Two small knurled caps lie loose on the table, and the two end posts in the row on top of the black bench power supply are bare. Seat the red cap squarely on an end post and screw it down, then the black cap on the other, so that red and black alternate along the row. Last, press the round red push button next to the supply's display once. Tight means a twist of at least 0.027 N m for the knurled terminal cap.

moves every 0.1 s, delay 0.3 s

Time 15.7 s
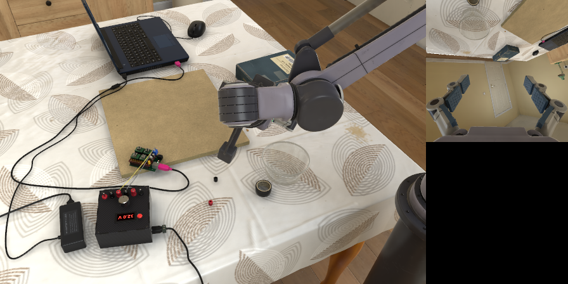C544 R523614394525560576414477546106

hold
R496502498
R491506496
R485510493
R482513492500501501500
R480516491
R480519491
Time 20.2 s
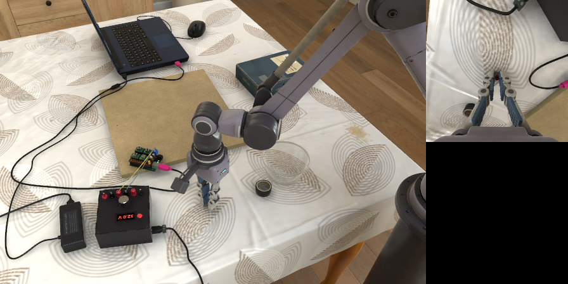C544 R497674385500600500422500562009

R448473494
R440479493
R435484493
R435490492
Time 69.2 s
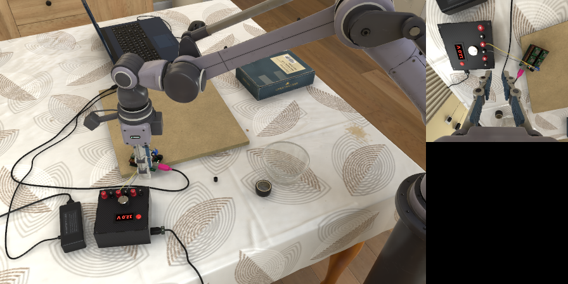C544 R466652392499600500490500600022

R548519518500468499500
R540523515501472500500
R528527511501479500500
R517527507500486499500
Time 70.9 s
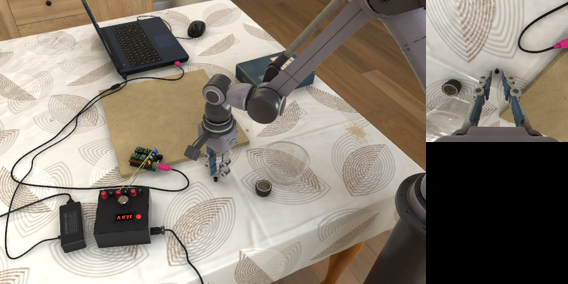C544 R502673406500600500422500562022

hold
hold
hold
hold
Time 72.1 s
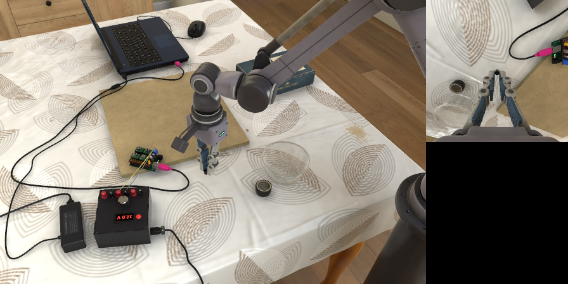C544 R495663402500600500422500563009

R446494471
R455499475500501501500
R464502481
R479503489
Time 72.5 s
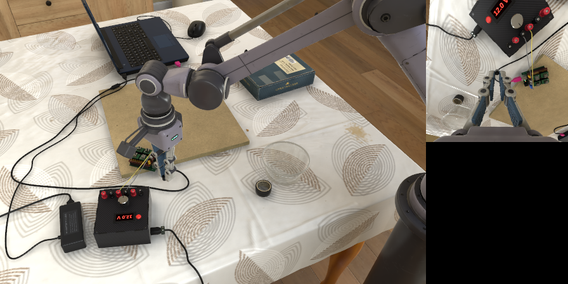C544 R472655389501600500423500564009

hold
hold
R500500500499501500500
hold
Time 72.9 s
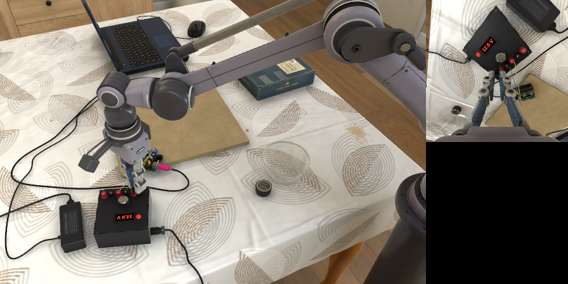C544 R459656382500600500423500564009

hold
hold
hold
hold
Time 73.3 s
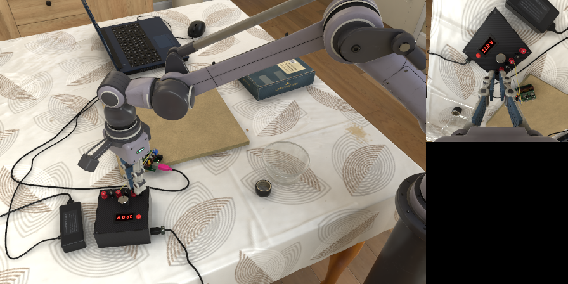C544 R459656382500600499424500565009

R504501505
R507502508501499500500
R506502507
R503502504
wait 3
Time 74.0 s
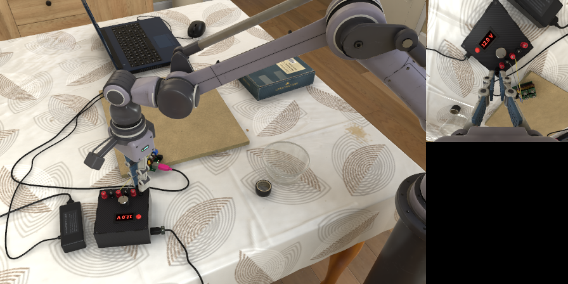C544 R461657384500600500423500564009

R500500499500502500500
R500500499500504500500
hold
hold
hold
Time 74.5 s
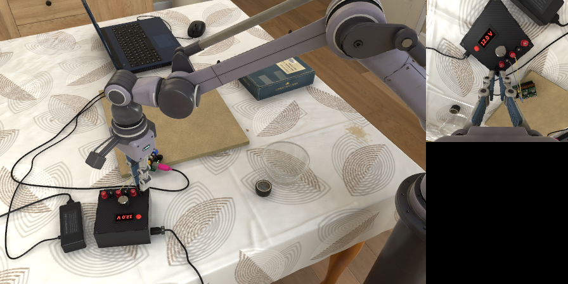C544 R462657385500600500424500565009

R500500500500499500500
R500500500500497500500
R500502500
R500504500
R500504500
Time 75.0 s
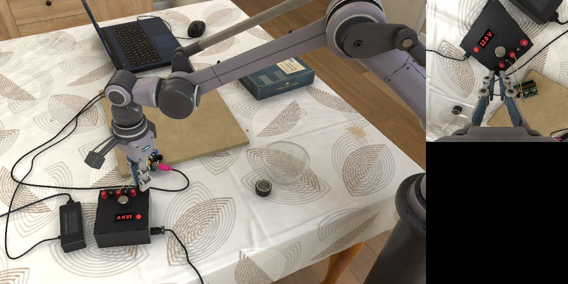C544 R462657385500600500425500567009

R500504500
R500505500
R499505500
R499505500
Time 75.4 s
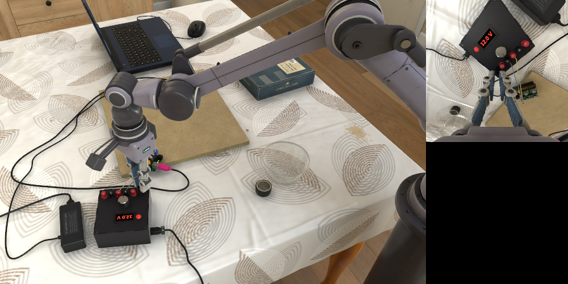C544 R462658385500600500424500565009

R500505500
R500500500
hold
hold
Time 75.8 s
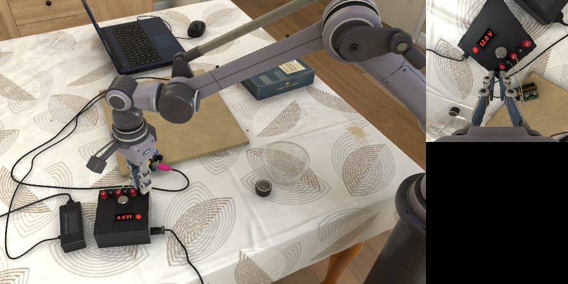C544 R461659385500600500424500565009

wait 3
R501500499500522500500
R501500498500545500500
R501500497500554500500
R500500497500555500500
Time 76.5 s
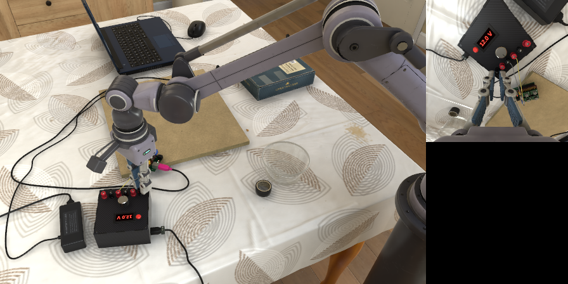C544 R462659385500600500424500565009

R500500497500555500500
R500500497500555500500
R499500497500555500500
R499500498500547500510
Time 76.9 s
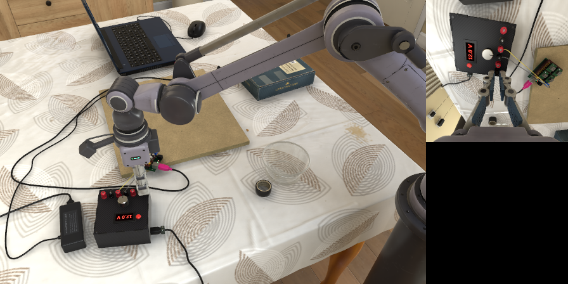C544 R462660384500600500486500599009

R500499500500508500506
R501499502500466500500
R502499503500446500500
R501499504500442500500
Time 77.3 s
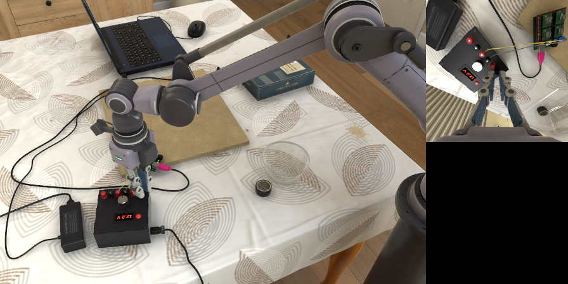C544 R462660382500600500559500581013

R500500504500442500500
R499500504500441500500
R498500503500440500500
R498500502500445500493
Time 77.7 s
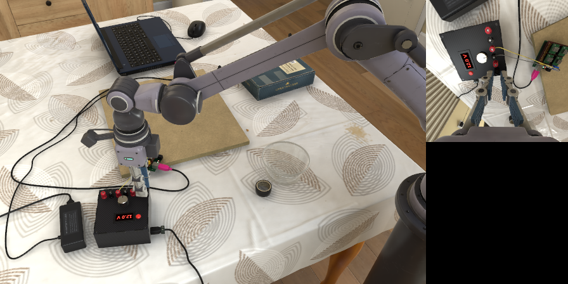C544 R462659384500600500499500600015

R500500500500484500500
R501500499500529500500
R502500497500552500500
R502500497500557500500
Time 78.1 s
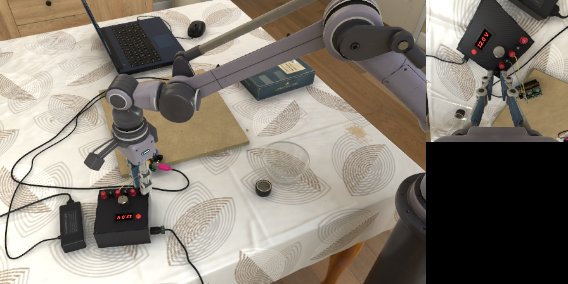C544 R461659385500600500424500565010

R501500496500558500500
R500500496500558499500
R499500497500557499500
R498500497500557500500
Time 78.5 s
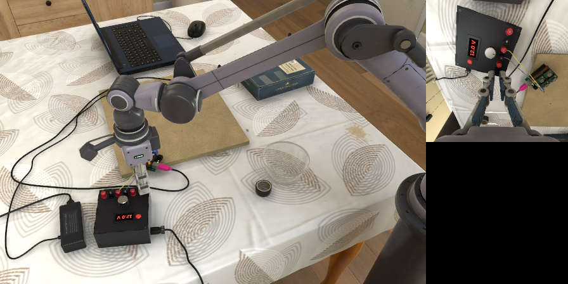C544 R462659384500600500473500596009

R499500499500533500505
R500500501500488500500
R501500503500454500500
R501500503500443501500
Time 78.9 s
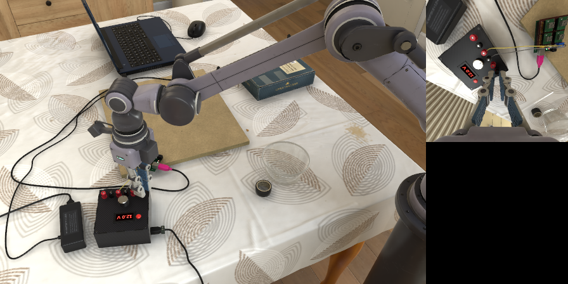C544 R462659382500600500555500584009

R501500504499443500500
R500500504500443500500
R499500503500442500500
R498500502500442500500
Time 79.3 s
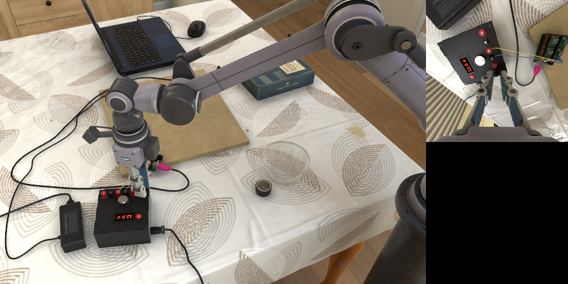C544 R462659383500600500513500599014

R498500502500453500494
R500500501500494500500
R502500499500536500500
R502500497500555500500
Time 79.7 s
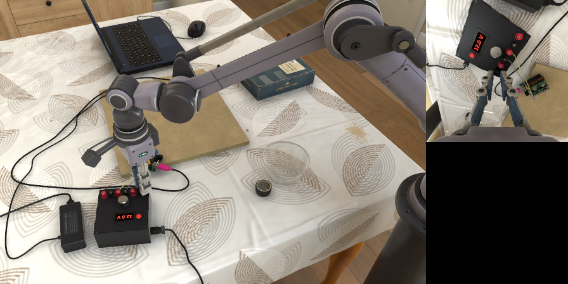C544 R462659385500600500434500575014

R501500496500558500500
R500500496500559500497
R500500496500559500506
R499500496500558500500
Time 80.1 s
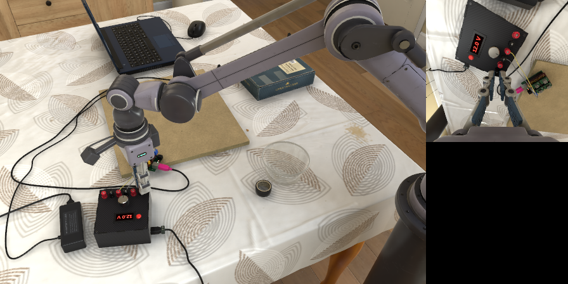C544 R462659384500600500458500591009

R499500497500553500500
R499500498499532500500
R500500500499511500500
R500500500
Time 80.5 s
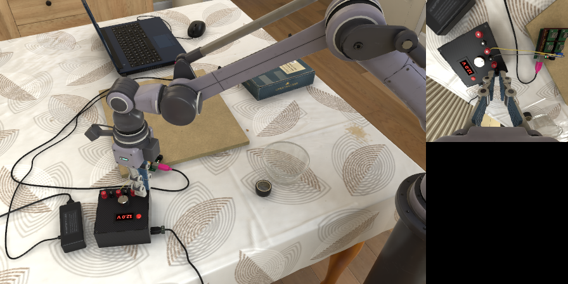C544 R462659383500600500542500591009

hold
R500500500500494500510
R501500502500474500505
R501500503500453500500
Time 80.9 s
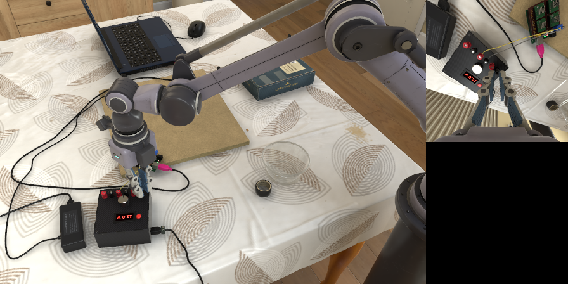C544 R462659382500600500566500575009

R501500504500443500500
R500500503500442500500
R500500503500442500500
R499500504500442500500
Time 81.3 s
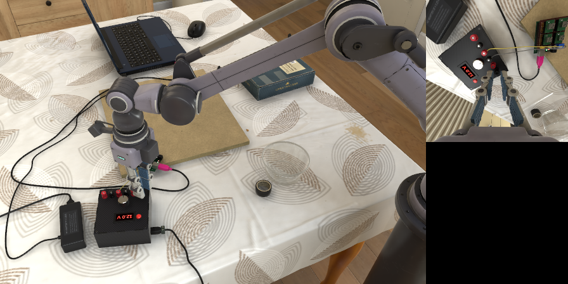C544 R462659383500600500544500590015

R498500504500442500500
R498500502500452501494
R500500500500493501500
R502500498500535500500
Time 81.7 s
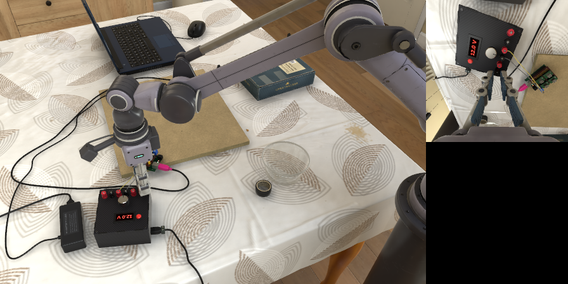C544 R462659384500600500461500592014

R502500497500555499500
R501500496500558499500
R501500496500557500497
R500500496500558500500
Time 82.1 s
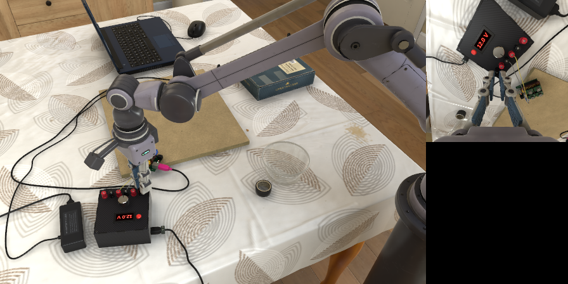C544 R462659385500600500439500579009

R499500497500558500500
R498500497500556500505
R499500499500524500500
R501500501499478500500
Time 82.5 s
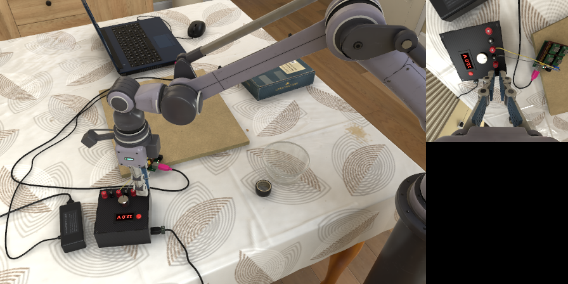C544 R462659383500600500520500598009

R502500503499450500500
R501500504500443500500
R500500504500443500500
R499500504500442500500
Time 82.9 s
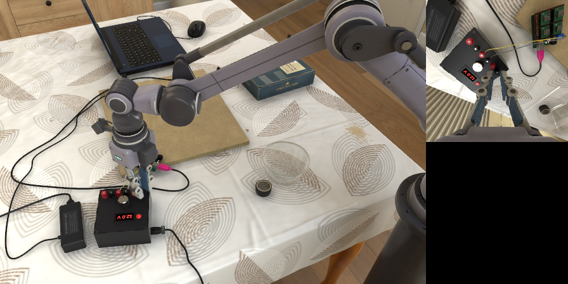C544 R462659382500600500556500583014

R499500503500442500500
R498500503500443501500
R498500502500460500494
R500500500500503500500
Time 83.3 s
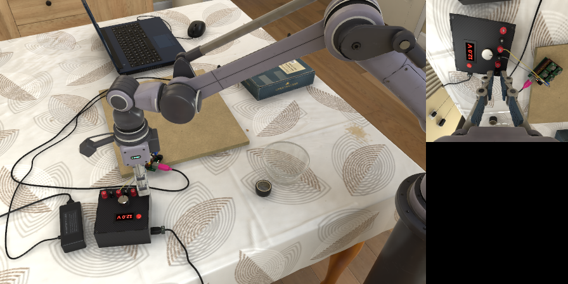C544 R462659384500600500466500594014

R502500497500541500500
R502500496500556500500
R501500496500557500497
R500500496500558500500
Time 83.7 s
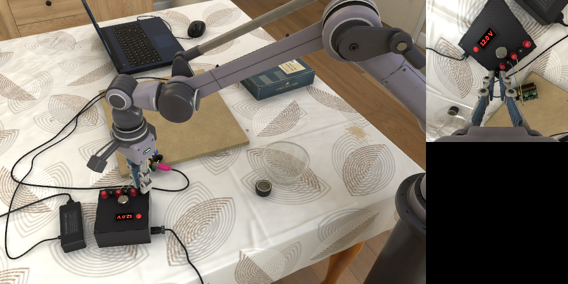C544 R462659385500600500428500569009

R499500496500558500500
R499500496500558500500
R498500497500552500506
R499500500499514500500
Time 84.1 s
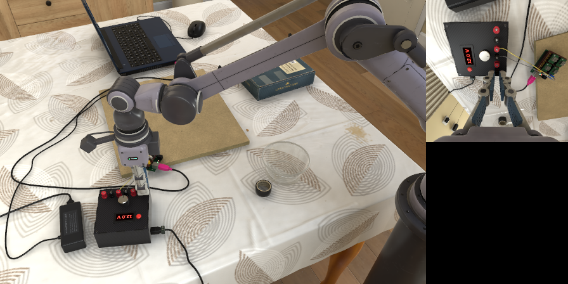C544 R462659384500600500492500600009

R501500502499471500500
R502500504500448500500
R501500504500443500500
R500500504500442500500
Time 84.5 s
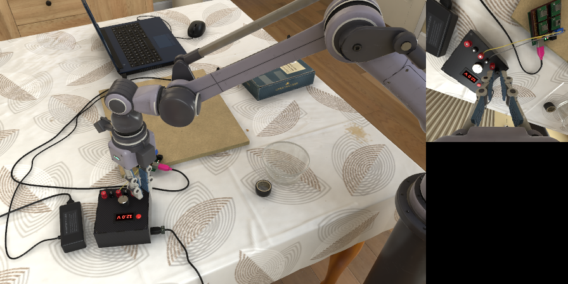C544 R462659382500600500562500578014

R499500503500442500500
R499500503500443500500
R498500503500443500500
R499500502500468500493
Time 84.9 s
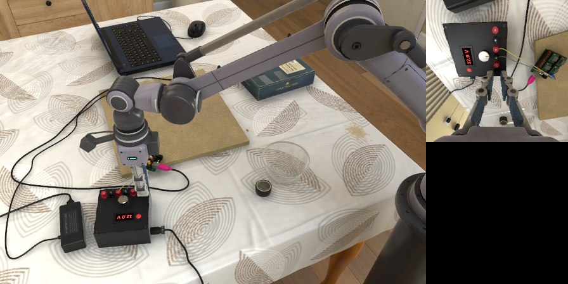C544 R462659384500600500483500599015

R500500499500513500500
R502500497500546500500
R502500496500557500500
R501500496500558500500
